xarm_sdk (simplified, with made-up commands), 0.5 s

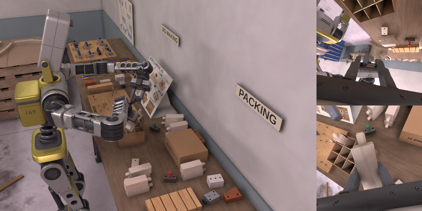R 416 -84 200, 34 42 -84, 62 -78 -14, 40. L 457 2 272, -51 -62 -60, 77 -63 0, 40. Base. Camera 110 -1416 1136, 27 81 -53, 95 -32 0
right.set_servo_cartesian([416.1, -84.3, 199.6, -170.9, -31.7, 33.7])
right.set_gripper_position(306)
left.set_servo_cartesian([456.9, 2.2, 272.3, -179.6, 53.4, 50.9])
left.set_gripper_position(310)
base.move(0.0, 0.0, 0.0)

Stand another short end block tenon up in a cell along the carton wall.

right.set_servo_cartesian([402.1, -66.1, 209.5, -179.4, -37.1, 50.5])
right.set_gripper_position(228)
left.set_servo_cartesian([456.8, 2.2, 271.5, -179.7, 53.3, 50.8])
